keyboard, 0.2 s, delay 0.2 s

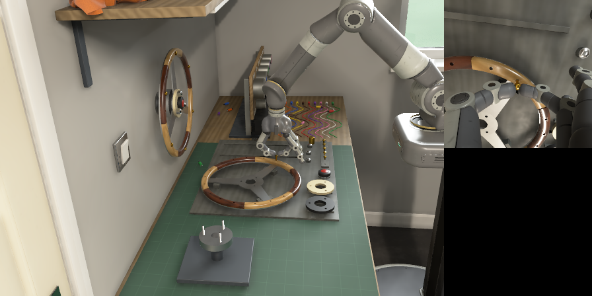R 168 815 1625, 0 100 2, 99 1 -11, 4, tips 0 -16 158, 30 95 176, 0 12 160, -30 97 176. Base. Camera 879, -2 43 90, 100 6 0

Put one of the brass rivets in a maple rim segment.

> f7 x4
